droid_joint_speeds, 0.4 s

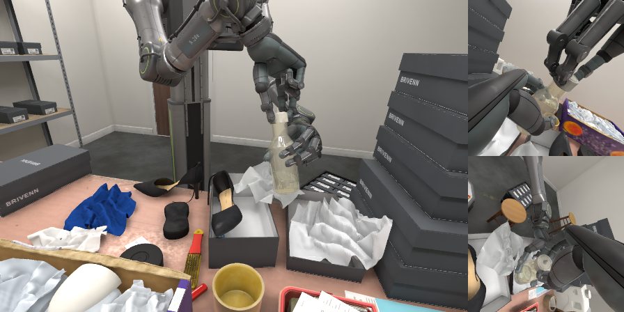R joints 49 15 74 50 -99 -83, 766 -173 318, 34 -3 -94, -15 99 -8, 32, tips 18 30 148, 29 80 149, 8 80 149, -12 51 67, -26 50 61. L joints 47 -12 32 103 -28 -51, 798 -188 227, 13 -92 -36, -94 1 -34, 43, tips 18 -26 147, 29 -84 149, 7 -91 148, -12 -51 66, -26 -50 60. Torso joints 881. Camera 1150 -556 449, -75 52 -41, 55 83 4

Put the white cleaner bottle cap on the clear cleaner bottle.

[0.00, -0.01, -0.06, -0.01, 0.04, -0.04, 0.85, 0.000, 0.000, 0.000, 0.000, 0.000, 0.000, 0.000, 0.000, 0.000, 0.000, 0.000, 0.000, 0.000, 0.000, 0.000, 0.00, 0.00, 0.00, 0.00, 0.00, 0.00, 0.75, 0.000, 0.000, 0.000, 0.000, 0.000, 0.000, 0.000, 0.000, 0.000, 0.000, 0.000, 0.000, 0.000, 0.000, 0.000, 0.000]
